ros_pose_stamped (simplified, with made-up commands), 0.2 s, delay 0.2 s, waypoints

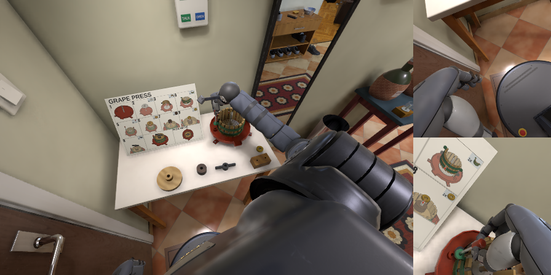R 521 -464 182, 3 -1 -100, 91 -41 3, 3, tips 16 34 124, 17 59 125, 7 45 62, -10 43 56, -22 42 51. L 180 129 60, -48 -8 -87, -87 13 47, 96, tips 15 12 123, 21 -106 124, 4 -106 125, -13 -107 122, -28 -104 102. Base. Head -39 53. Camera 89 -75 742, 48 -36 -80, -63 -78 -2
right_pose: {position: {x: 0.5212, y: -0.4637, z: 0.1815}, orientation: {x: 0.839, y: 0.544, z: 0.008, w: 0.014}}
right_gripper: {position: 0.0028}
right_thumb: {thumb_x: 0.0163, thumb_y: 0.0343, thumb_z: 0.1236}
right_index: {index_x: 0.0167, index_y: 0.0589, index_z: 0.1253}
right_middle: {middle_x: 0.0068, middle_y: 0.0452, middle_z: 0.0625}
right_ring: {ring_x: -0.0105, ring_y: 0.0427, ring_z: 0.0557}
right_little: {little_x: -0.0221, little_y: 0.0419, little_z: 0.0505}
left_pose: {position: {x: 0.1801, y: 0.1294, z: 0.0598}, orientation: {x: 0.647, y: -0.720, z: -0.134, w: 0.213}}
left_gripper: {position: 0.0960}
left_thumb: {thumb_x: 0.0151, thumb_y: 0.0120, thumb_z: 0.1231}
left_index: {index_x: 0.0211, index_y: -0.1057, index_z: 0.1242}
left_middle: {middle_x: 0.0040, middle_y: -0.1063, middle_z: 0.1253}
left_ring: {ring_x: -0.0125, ring_y: -0.1069, ring_z: 0.1216}
left_little: {little_x: -0.0281, little_y: -0.1044, little_z: 0.1022}
base: {forward: 0.0000, left: 0.0000, turn_left: 0.000}
head: {pan: -0.679, tilt: 0.924}

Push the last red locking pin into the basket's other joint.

right_pose: {position: {x: 0.5274, y: -0.4662, z: 0.1801}, orientation: {x: 0.839, y: 0.544, z: 0.008, w: 0.014}}
right_gripper: {position: 0.0009}
right_thumb: {thumb_x: 0.0168, thumb_y: 0.0489, thumb_z: 0.1189}
right_index: {index_x: 0.0188, index_y: 0.0436, index_z: 0.1194}
right_middle: {middle_x: 0.0068, middle_y: 0.0453, middle_z: 0.0624}
right_ring: {ring_x: -0.0107, ring_y: 0.0429, ring_z: 0.0554}
right_little: {little_x: -0.0217, little_y: 0.0418, little_z: 0.0505}
left_pose: {position: {x: 0.1797, y: 0.1292, z: 0.0595}, orientation: {x: 0.645, y: -0.720, z: -0.134, w: 0.216}}
left_middle: {middle_x: 0.0040, middle_y: -0.1062, middle_z: 0.1253}
base: {forward: -0.0001, left: 0.0000, turn_left: 0.000}
